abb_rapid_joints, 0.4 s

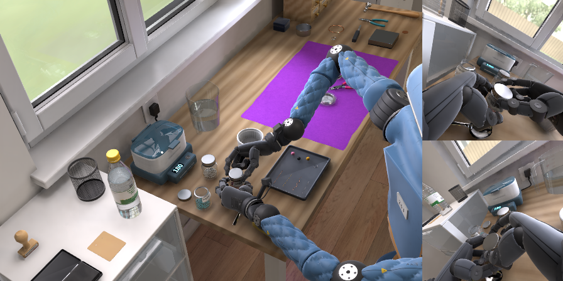R joints 134 93 -144 133 -1 -35 164, 549 -340 814, 60 67 -44, 71 -70 -10, 19, tips 15 24 122, 26 74 124, 6 45 65, -13 42 58. L joints 85 -15 -95 56 59 -10 90, 554 -337 779, -31 -85 -44, -94 34 0, 43, tips 16 -17 123, 26 -76 125, 6 -77 124, -14 -43 57. Torso joints 175. Camera 735 634 1847, -9 -74 -66, -97 21 -10
T_ROB_R: MoveAbsJ [133.9,93.1,-144.4,133.2,-1.0,-35.0,163.7], vmax, fine, tool0;
T_ROB_R: g_MoveTo 18.5;
T_ROB_R: Set_thumb [15.0,24.2,122.4];
T_ROB_R: Set_index [26.0,73.7,124.0];
T_ROB_R: Set_middle [5.6,44.7,64.5];
T_ROB_R: Set_ring [-13.5,42.3,57.7];
T_ROB_L: MoveAbsJ [85.4,-14.7,-94.9,55.9,58.7,-10.3,89.6], vmax, fine, tool0;
T_ROB_L: g_MoveTo 43.0;
T_ROB_L: Set_thumb [15.8,-16.9,123.3];
T_ROB_L: Set_index [26.2,-76.0,124.8];
T_ROB_L: Set_middle [5.6,-76.7,124.3];
T_ROB_L: Set_ring [-13.6,-43.0,56.6];
Set_torso [175.3];

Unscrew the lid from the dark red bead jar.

T_ROB_R: MoveAbsJ [133.8,92.8,-144.7,133.0,-2.1,-35.1,164.7], vmax, fine, tool0;
T_ROB_R: g_MoveTo 3.2;
T_ROB_R: Set_thumb [24.1,74.0,96.1];
T_ROB_R: Set_index [20.8,21.3,93.6];
T_ROB_R: Set_middle [5.6,44.8,64.5];
T_ROB_R: Set_ring [-13.3,41.5,57.3];
T_ROB_L: MoveAbsJ [85.4,-14.9,-95.1,55.8,58.9,-10.3,89.5], vmax, fine, tool0;
T_ROB_L: g_MoveTo 28.5;
T_ROB_L: Set_thumb [24.1,-72.5,96.4];
T_ROB_L: Set_index [24.2,-46.7,116.4];
T_ROB_L: Set_middle [5.6,-48.9,113.4];
T_ROB_L: Set_ring [-13.5,-43.1,56.6];
